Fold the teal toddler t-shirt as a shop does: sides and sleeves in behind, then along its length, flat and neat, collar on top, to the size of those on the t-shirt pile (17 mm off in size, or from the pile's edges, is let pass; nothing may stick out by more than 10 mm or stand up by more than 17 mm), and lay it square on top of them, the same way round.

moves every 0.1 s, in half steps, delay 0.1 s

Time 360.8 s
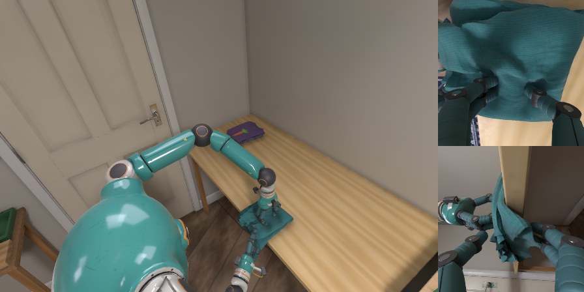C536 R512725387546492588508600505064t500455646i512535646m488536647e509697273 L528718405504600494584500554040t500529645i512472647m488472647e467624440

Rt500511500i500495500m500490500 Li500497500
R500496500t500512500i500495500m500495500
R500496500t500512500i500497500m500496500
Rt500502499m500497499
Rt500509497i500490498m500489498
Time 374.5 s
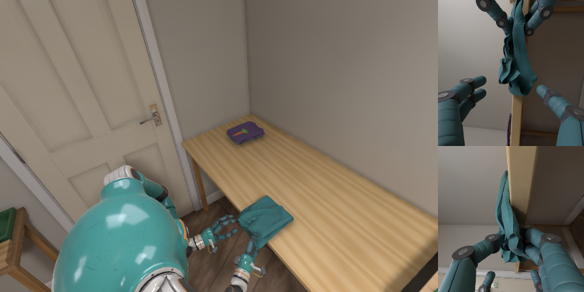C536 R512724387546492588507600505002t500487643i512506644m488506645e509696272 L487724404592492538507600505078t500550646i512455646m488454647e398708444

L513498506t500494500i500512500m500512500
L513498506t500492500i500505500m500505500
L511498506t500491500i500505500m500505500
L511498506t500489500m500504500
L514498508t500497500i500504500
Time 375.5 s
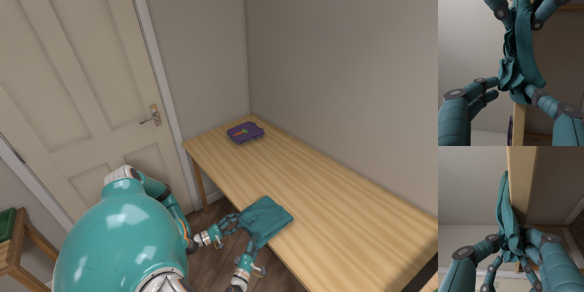C536 R512724387546492588507600505002t500487643i512506644m488506645e509696272 L494723408592491538507600505037t500528644i512474645m488474646e402706446

L507500503m500495501
L507500503
Li500499500
hold
hold
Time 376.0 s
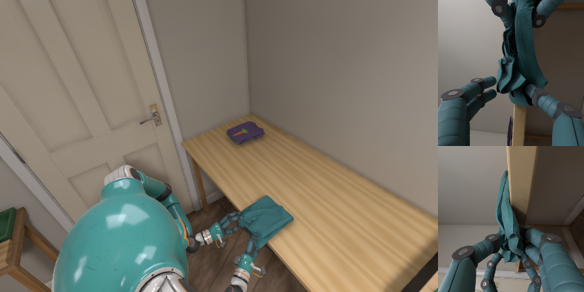C536 R512724387546492588507600505002t500487643i512506644m488506645e509696272 L496723408592492538507600505046t500532646i512469647m488469647e403706447

hold
Lt500495500i500505500m500505500
hold
Lt500494500i500505500m500505500
Lt500494500i500505500m500505500
Lt500494500i500505500m500505500
Lt500494500i500505500m500505500
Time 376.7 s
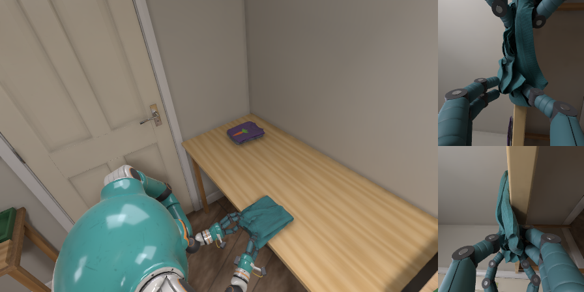C536 R512724387546492588507600505002t500487643i512506644m488506645e509696272 L496723408592492538507600505033t500525646i512475646m488475647e403706447

Lt500494500i500505500m500505500
Lt500494500i500505500m500505500
Lt500494500i500505500m500505500
Lt500494500i500505500m500505500
Lt500494500i500505500m500505500
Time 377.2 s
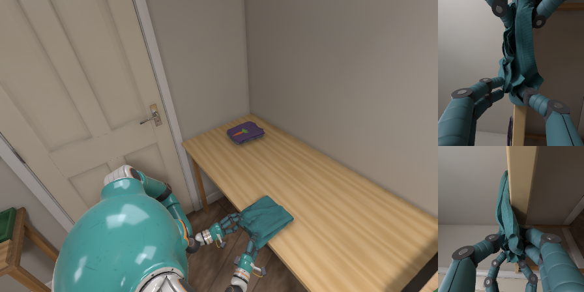C536 R512724387546492588507600505002t500487643i512506644m488506645e509696272 L496723408592492538507600505015t500515646i512483647m488483647e403706447

Lt500494500i500505500m500505500
Lt500494500i500505500m500505500
Lt500494500i500505500m500506500
Lt500494500i500505500m500506500
Lt500494500i500506500m500506500
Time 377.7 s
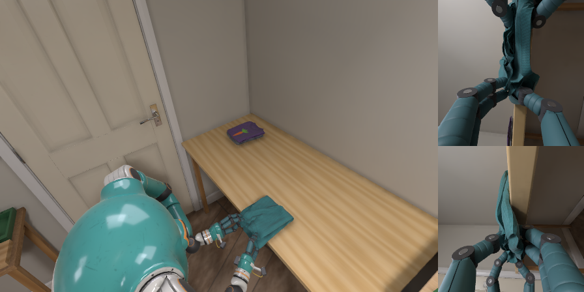C536 R512724387546492588507600505002t500487643i512506644m488506645e509696272 L496723408592492538507600505003t500509647i512487647m488489647e403706447

Lt500495499i500507499m500507499
Lt500498499i500508499m500508499
Lt500498498i500509499m500508499
Lm500508499
Li500509498m500507498
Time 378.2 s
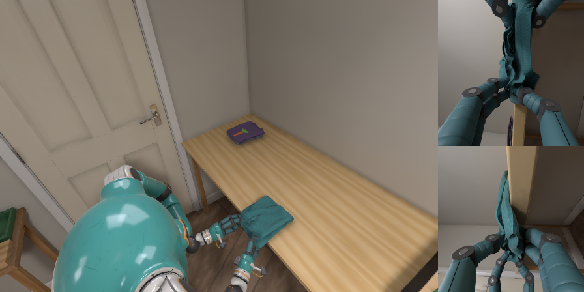C536 R512724387546492588507600505002t500487643i512506644m488506645e509696272 L496723408592492538507600505001t500510647i512491649m488493648e403706447

Lt500490496i500507497m500506497
Lt500484494i500510495m500509495
Lt500480491i500513493m500512494
hold
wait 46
L498496500
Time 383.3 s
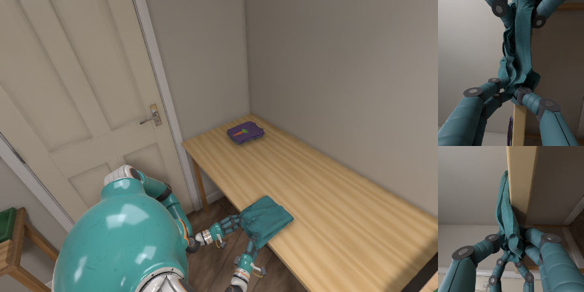C536 R512724387546492588507600505002t500487643i512506644m488506645e509696272 L496723408592492538507600505000t500508647i512492648m488496647e403706447

L498494502
L499492504e503494507
L499490506e504492509
L498490509
L498492509
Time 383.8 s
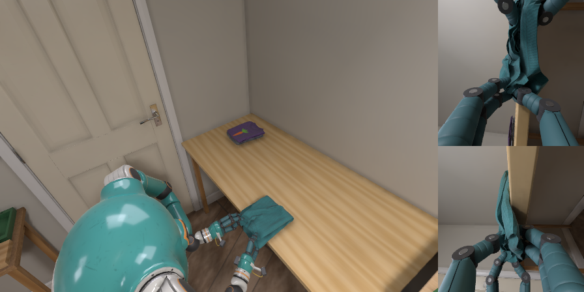C536 R512724387546492588507600505002t500487643i512506644m488506645e509696272 L495721410592492538507600505000t500508647i512492648m488496647e403704449

L500494508
L500494510
L500496510
L502498510
L504498509
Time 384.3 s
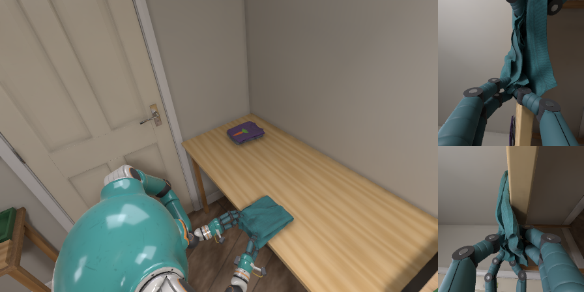C536 R512724387546492588507600505002t500487643i512506644m488506645e509696272 L495720412592492538507600505000t500508647i512492648m488496647e402703450

L503498507
L501498504
hold
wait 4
L498502498t500489495i500508496m500505497
L498504498t500515502i500484502m500481503
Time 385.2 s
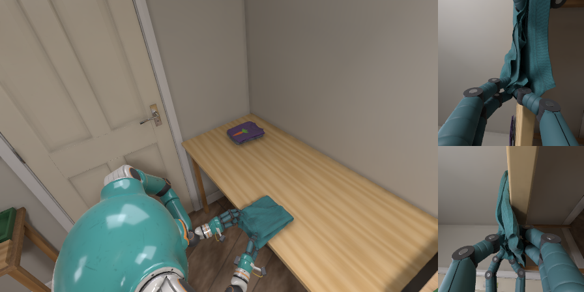C536 R512724387546492588507600505002t500487643i512506644m488506645e509696272 L496719413592492538507600505000t500508647i512492648m488496647e402703451

L498506498t500539502i500457501m500453502
L498506498t500554499i500450499m500446500
L498504498i500460497
L498502498t500527495i500478496m500477496
L496502499t500514496
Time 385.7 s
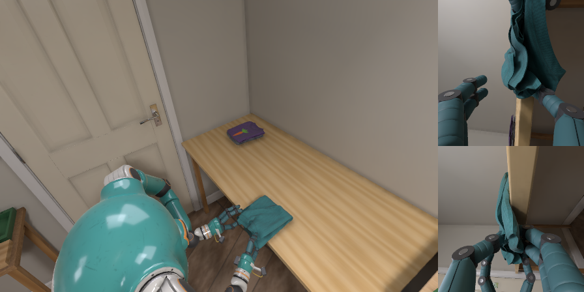C536 R512724387546492588507600505002t500487643i512506644m488506645e509696272 L495720413592491538507600505094t500557647i512445648m488446648e401703451

L493500497t500509497
L491500496
L489502494
L489502494
L488502492
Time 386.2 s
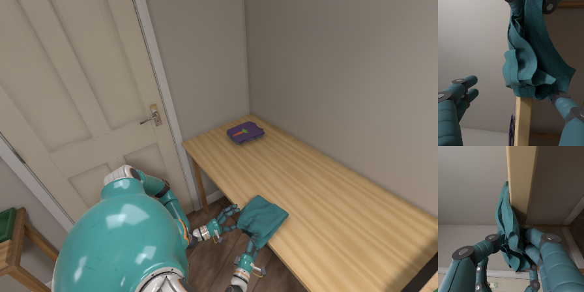C536 R512724387546492588507600505002t500487643i512506644m488506645e509696272 L493721412592491538507600505109t500566644i512440647m488439647e400704450

L486502492t500501500e498502498
L486502492t500499500
L489502494t500498501
L491504494
L493504493501500496500t500498501
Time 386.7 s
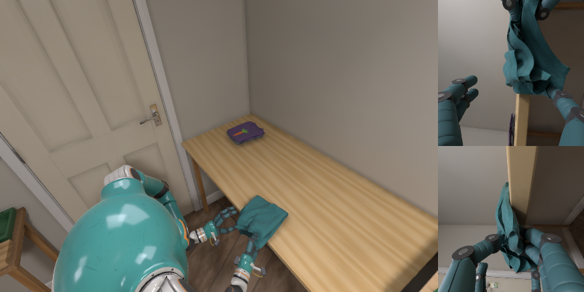C536 R512724387546492588507600505002t500487643i512506644m488506645e509696272 L489721410592492538507600505109t500566644i512439647m488439647e399704450

L493506493505500493500t500498501
L494508491505500493500t500498501
L494510491505500493500t500498501
L497512493504500491500
L498512492504500491500
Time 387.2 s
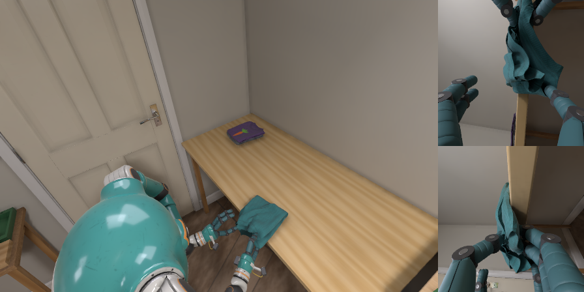C536 R512724387546492588507600505002t500487643i512506644m488506645e509696272 L487723407591484537514599509106t500562646i512439647m488439647e398707446

L498510492505500493500
L499510494505500493500
L502508498505500493500
L504508499503500495500
L504508499503500495500
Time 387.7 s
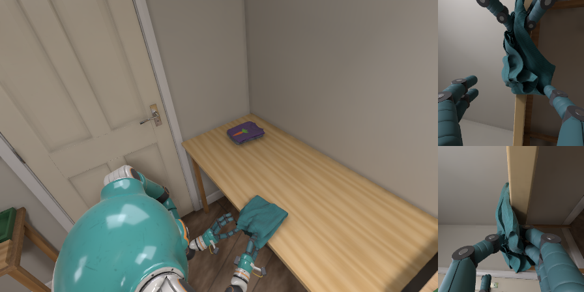C536 R512724387546492588507600505002t500487643i512506644m488506645e509696272 L487725406590477537520597513105t500562646i512439647m488439647e399709444

L502506498503500493500
L502504498503500495500
L504504499503500495500
L504504501
L504504501502500498500
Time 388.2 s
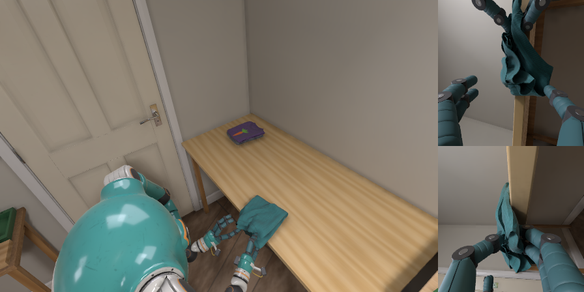C536 R512724387546492588507600505002t500487643i512506644m488506645e509696272 L488727406589471536525596516105t500562646i512439647m488439647e401710442

L507502503
L509500504
L513500506
L518500507e517494503
L520500508
